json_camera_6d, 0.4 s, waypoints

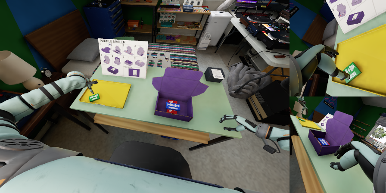R 420 149 511, -45 42 79, -33 -90 29, 23, tips 13 21 104, 18 58 105, 4 57 105. L -381 -57 693, 1 57 82, 44 73 -52, 69, tips 13 2 105, 18 -80 105, 3 -80 105. Base. Head 10 52. Camera 642, -1 -57 -82
{"right": {"position": [0.420, 0.149, 0.511], "rotation": [-0.829, 0.134, -0.543, -0.333, -0.899, 0.286], "gripper": 0.023, "thumb": [0.013, 0.021, 0.104], "index": [0.018, 0.058, 0.105], "middle": [0.004, 0.057, 0.105]}, "left": {"position": [-0.381, -0.057, 0.693], "rotation": [0.896, -0.368, 0.248, 0.444, 0.731, -0.519], "gripper": 0.069, "thumb": [0.013, 0.002, 0.105], "index": [0.018, -0.080, 0.105], "middle": [0.003, -0.080, 0.105]}, "base": [0.000, 0.000, 0.000], "head": [0.176, 0.906]}

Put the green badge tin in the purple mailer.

{"right": {"position": [0.419, 0.149, 0.511], "rotation": [-0.829, 0.134, -0.543, -0.333, -0.899, 0.286], "gripper": 0.023, "thumb": [0.013, 0.021, 0.104], "index": [0.019, 0.057, 0.105], "middle": [0.004, 0.057, 0.105]}, "left": {"position": [-0.379, -0.003, 0.769], "rotation": [0.896, -0.368, 0.248, 0.443, 0.733, -0.516], "gripper": 0.069, "thumb": [0.013, 0.002, 0.105], "index": [0.018, -0.081, 0.106], "middle": [0.003, -0.080, 0.105]}, "base": [0.000, 0.000, 0.000], "head": [0.176, 0.906]}
